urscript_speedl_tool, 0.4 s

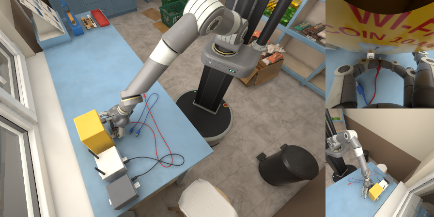R -269 770 378, -49 86 -10, -54 -20 82, 3, tips 0 -15 160, 30 95 176, 0 12 160, -30 94 176. Camera 1561, 0 84 55, 100 0 0

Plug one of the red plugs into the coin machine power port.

speedl(in_tool([0.012, 0.000, 0.007, 0.01, -0.09, -0.04]), a=5)
rq_move(255)
set_thumb([0.000, 0.000, 0.000])
set_index([0.000, 0.000, 0.000])
set_middle([0.000, 0.000, 0.000])
set_ring([0.000, 0.000, 0.000])
